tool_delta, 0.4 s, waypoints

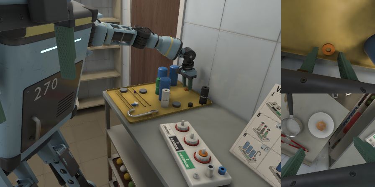R -120 105 222, 0 100 0, 30 0 95, 110. L 309 506 1145, 12 99 6, -43 0 90, 44. Base. Camera 536, 2 44 90, 100 -4 0

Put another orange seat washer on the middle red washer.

R500500500 L501500510500500500500 B500500500
